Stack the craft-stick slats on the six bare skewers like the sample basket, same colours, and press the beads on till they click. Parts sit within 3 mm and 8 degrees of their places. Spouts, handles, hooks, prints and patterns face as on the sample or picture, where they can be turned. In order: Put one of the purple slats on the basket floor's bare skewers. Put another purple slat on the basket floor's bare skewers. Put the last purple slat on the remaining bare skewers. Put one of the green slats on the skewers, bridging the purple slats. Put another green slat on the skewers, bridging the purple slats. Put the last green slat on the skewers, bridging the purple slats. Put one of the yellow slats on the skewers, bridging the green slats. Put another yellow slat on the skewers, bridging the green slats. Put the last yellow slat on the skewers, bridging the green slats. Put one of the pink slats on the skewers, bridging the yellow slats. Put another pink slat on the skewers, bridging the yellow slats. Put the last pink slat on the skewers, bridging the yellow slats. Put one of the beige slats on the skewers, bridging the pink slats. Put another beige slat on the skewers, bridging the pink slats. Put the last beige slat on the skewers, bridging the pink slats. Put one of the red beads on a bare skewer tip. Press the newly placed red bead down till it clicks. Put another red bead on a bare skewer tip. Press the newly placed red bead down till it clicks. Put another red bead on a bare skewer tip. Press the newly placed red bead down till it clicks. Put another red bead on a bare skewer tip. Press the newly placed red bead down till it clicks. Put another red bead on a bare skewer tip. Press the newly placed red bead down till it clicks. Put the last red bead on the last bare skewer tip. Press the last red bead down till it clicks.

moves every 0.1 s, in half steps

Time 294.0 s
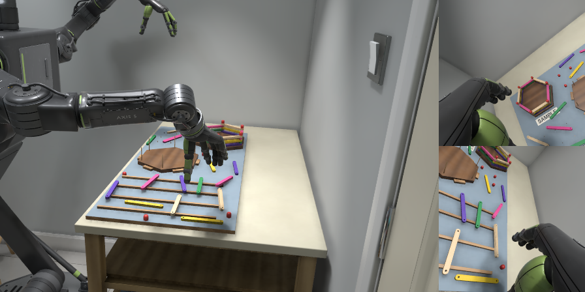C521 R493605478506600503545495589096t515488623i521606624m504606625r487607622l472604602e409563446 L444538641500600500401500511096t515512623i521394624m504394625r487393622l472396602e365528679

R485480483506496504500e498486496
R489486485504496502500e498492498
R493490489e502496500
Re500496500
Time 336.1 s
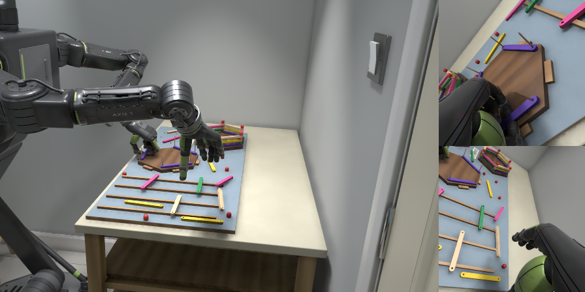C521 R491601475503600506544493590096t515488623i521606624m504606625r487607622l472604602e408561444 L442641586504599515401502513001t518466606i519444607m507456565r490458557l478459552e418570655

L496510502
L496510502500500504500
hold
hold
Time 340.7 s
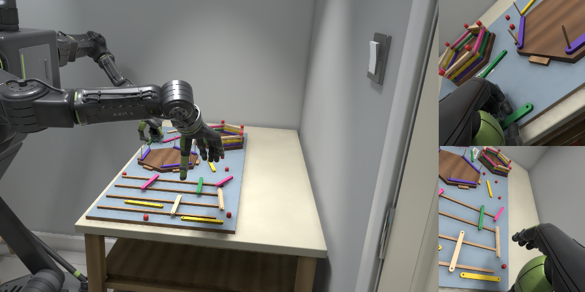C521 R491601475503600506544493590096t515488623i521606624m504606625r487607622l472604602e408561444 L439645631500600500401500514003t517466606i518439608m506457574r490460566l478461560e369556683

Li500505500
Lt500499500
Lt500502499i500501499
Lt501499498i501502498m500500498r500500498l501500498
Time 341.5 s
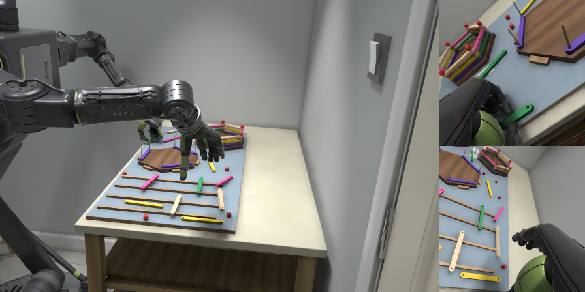C521 R491601475503600506544493590096t515488623i521606624m504606625r487607622l472604602e408561444 L439645631500600500401500514001t518466606i519442607m506457571r490460563l479460557e369556683

Lm500500497l500500498
Li501504498m500500497r500500497l500500498
L498494496500504500500m500500497l500500498
L501488492500508500500t500497499i500503499m500500497r500499497l500499498
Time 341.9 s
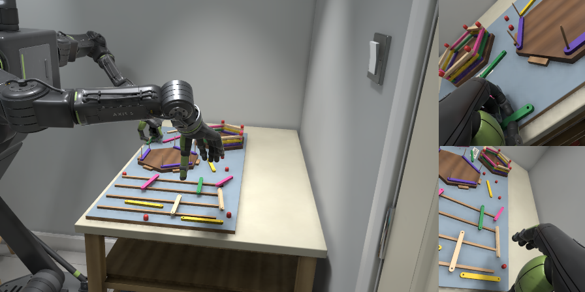C521 R491601475503600506544493590096t515488623i521606624m504606625r487607622l472604602e408561444 L439644631499600500401499516001t518465606i519442607m506457567r490460560l479460554e369556683

L505476482500516498500t500498499i500503499m500499498
L508462471500526498500
L511452463500534500500m500499500r500499500
L511448461500536500500m500500501r500499501l500500501
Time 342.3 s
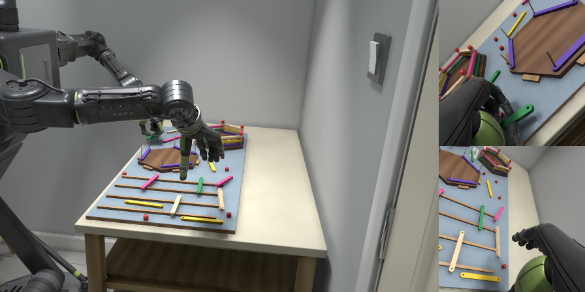C521 R491601475503600506544493590096t515488623i521606624m504606625r487607622l472604602e408561444 L441638626500600500405500532001t517466606i518443608m506456565r490459558l478459553e369556683

L513450459500538500500i500502499m500500502
L513454459500538500500r500500501
L513458461500538500500
L513464461500538500500m500500501
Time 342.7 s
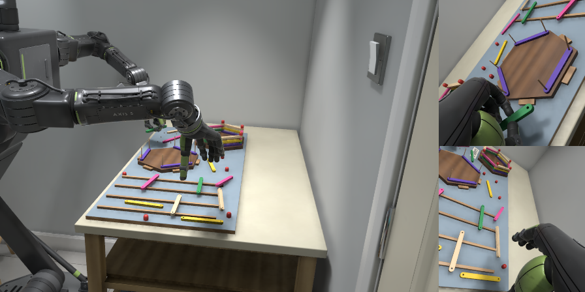C521 R491601475503600506544493590096t515488623i521606624m504606625r487607622l472604602e408561444 L444628617500600500418500557001t517466606i518442608m506456567r490458559l478459554e373556682

L511470459500538500500r500500501l501500501
L511476459500538500500
Re502502502 L511482461500538500500e549494488
L513488461500538500500
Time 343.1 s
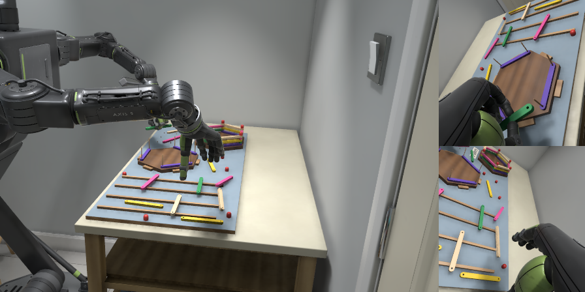C521 R491601475503600506544493590096t515488623i521606624m504606625r487607622l472604602e408561444 L448623608499600500439500580001t517466606i518442608m506456567r490458560l479459555e382556680

L513492463500536500500
L509502465500532500500
L508506473498524500500
L505510482498516500500
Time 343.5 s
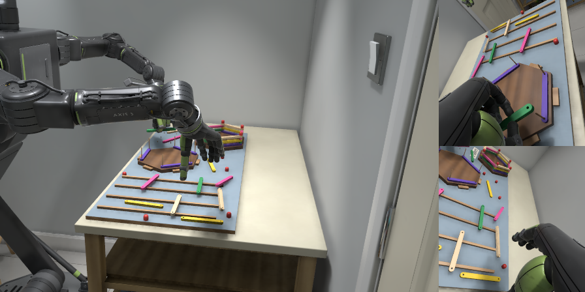C521 R491602475503600506544493590096t515488623i521606624m504606625r487607622l472604602e408561444 L450624601499600499457500590001t517466606i518442608m506456567r490458560l479459555e391556677

L501514492500508498500
L498516498
L498514500500500500500
L498508500
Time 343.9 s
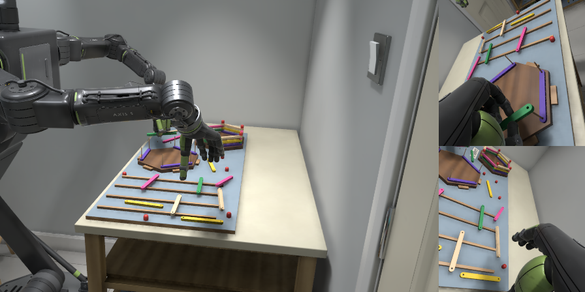C521 R491601475503600506544493590096t515488623i521606624m504606625r487607622l472604602e408561444 L450627601499600500460500591001t517466606i518442608m506456567r490458560l479459555e393557676

hold
hold
hold
L498502502498500496500t501499500m500500501
L500504502495500492500
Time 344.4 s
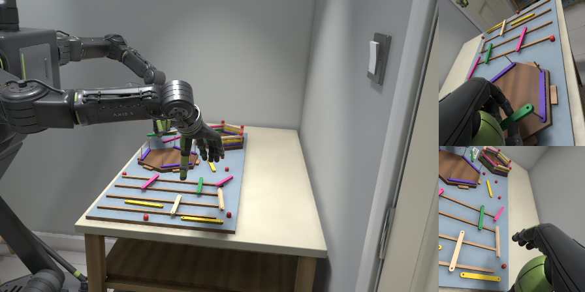C521 R491601475503600506544493590096t515488623i521606624m504606625r487607622l472604602e408561444 L450628601500600499460501591001t517466606i518442608m506456567r490458560l479459555e393557676

L498506502
L498504500
L498504500
L498504500
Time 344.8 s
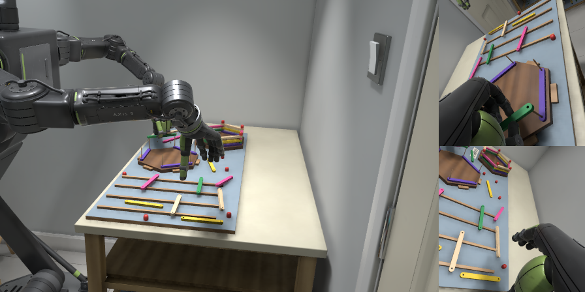C521 R491601475503600506544493590096t515488623i521606624m504606625r487607622l472604602e408561444 L451629601503600497460504591002t518466606i518442608m506456568r490458560l479459555e392558677

L498506500
L498506498
hold
hold
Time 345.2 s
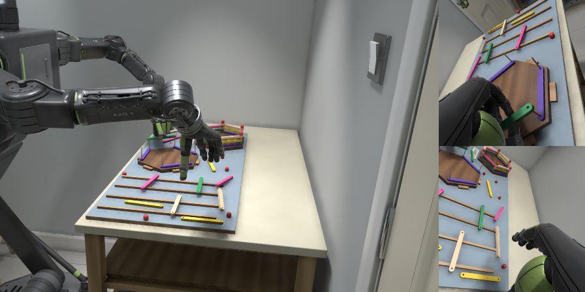C521 R491601475503600506544493590096t515488623i521606624m504606625r487607622l472604602e408561444 L451631601503600497460504591002t518466606i518442608m506456568r490458560l479459555e392558676

hold
L498504500504500500500
L500510500508502503500
L500518500
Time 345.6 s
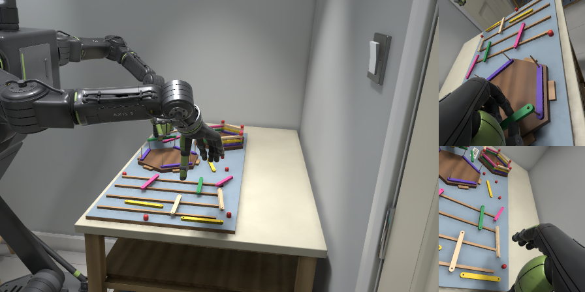C521 R491601475503600506544493590096t515488623i521606624m504606625r487607622l472604602e408561444 L451631601502600499460502592002t518466606i518442608m506456568r490458560l479459555e394558676

L498524500
L498526500e510504495
L498524500e513504493
L498518500e513502493
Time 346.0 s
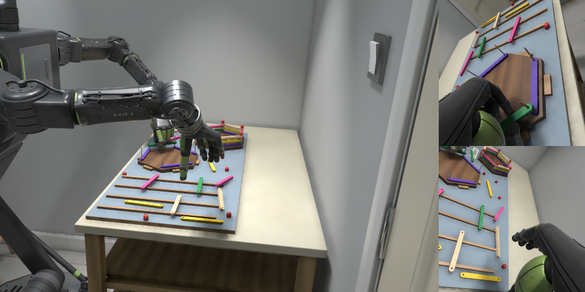C521 R491601475503600506544493590096t515488623i521606624m504606625r487607622l472604602e408561444 L451637601501600501460500592002t518466606i518442608m506456568r490458560l479459555e396559675

L498510500e506502496
L498502498
hold
hold
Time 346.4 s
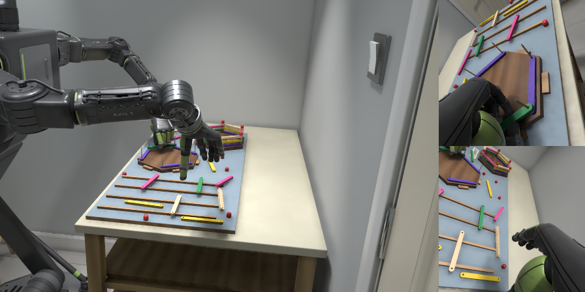C521 R491601475503600506544493590096t515488623i521606624m504606625r487607622l472604602e408561444 L451639601502600501460500592002t518466606i518442608m506456568r490458560l479459555e396559674

L498498500
Lt500498500
L498496500t500499500i500501500
Lt500501500i500499500
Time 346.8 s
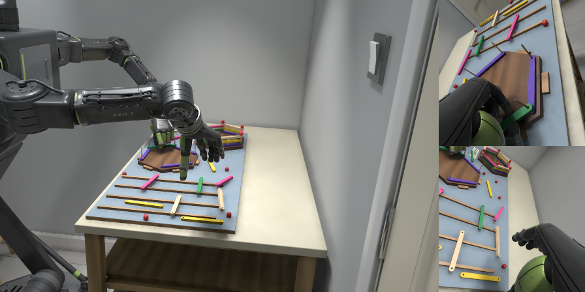C521 R491601475503600506544493590096t515488623i521606624m504606625r487607622l472604602e408561444 L451639601502600501460500592002t518466607i518442608m506456568r490458560l479459555e396559674

L498494500t500503500i499497500
L498494500t500505501i499496499
L498490500t500504500
L498486500t500501500i500497500m500500502r500500502l500500502
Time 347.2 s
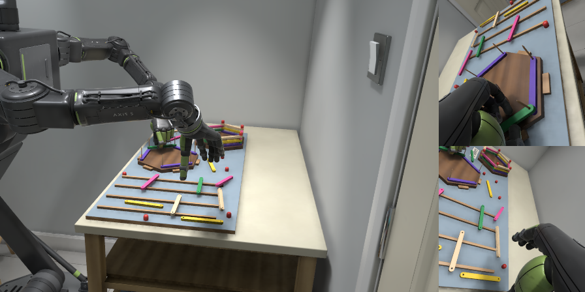C521 R491601475503600506544493590096t515488623i521606624m504606625r487607622l472604602e408561444 L451638601502600501460500592008t518471607i518439607m506456568r490458560l479459555e396559675

L498478498m500501503r500502503l500501503
L498470496m500500505r500502503l500502503
L505470488500496500500m500500504r500501503l500501503
L512474477500490500500
